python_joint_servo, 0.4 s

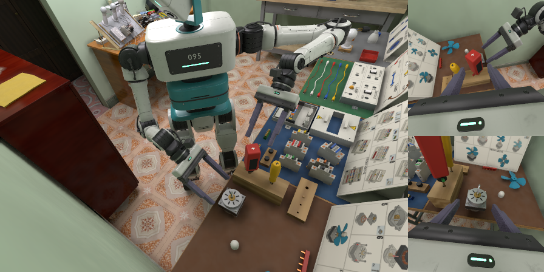R joints 17 5 -21 112 -148 77 -20, 520 6 79, 50 61 -62, 77 -64 0, 98. L joints 93 81 -89 139 -104 45 21, 437 166 219, 56 -51 -65, -69 -72 -2, 68. Torso joints 368. Base. Camera 863 -25 759, -66 1 -75, 13 99 -10
right.servo_j([0.300, 0.082, -0.363, 1.946, -2.584, 1.342, -0.350])
right.gripper.move(0.098)
left.servo_j([1.628, 1.408, -1.558, 2.430, -1.812, 0.791, 0.368])
left.gripper.move(0.068)
torso.move(0.368)
base.move(0.000, 0.000, 0.000)

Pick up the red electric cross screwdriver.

left.servo_j([1.602, 1.395, -1.568, 2.446, -1.916, 0.779, 0.493])
